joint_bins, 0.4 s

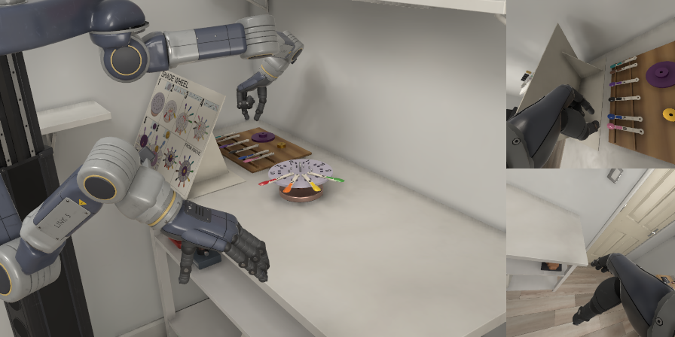R joints 2 42 -9 87 31 -92 -19, 568 -68 1009, 1 13 -99, 77 63 9, 96, tips 15 -12 123, 21 106 124, 4 106 125, -13 107 122, -28 104 102. L joints 54 90 109 54 40 84 -90, 65 666 952, 2 -18 -98, 98 22 -2, 6, tips 15 -32 124, 16 -62 125, 7 -43 74, -10 -40 66, -21 -39 59. Torso joints 616. Base. Camera 1067 -600 1496, -57 71 -41, 80 60 -7

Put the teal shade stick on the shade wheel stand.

128 128 128 128 128 128 128 255 128 128 128 128 128 128 128 128 128 128 128 128 128 128 128 164 118 127 113 126 85 79 16 128 128 128 128 128 128 128 128 128 128 128 128 128 128 128 128 128 128 128
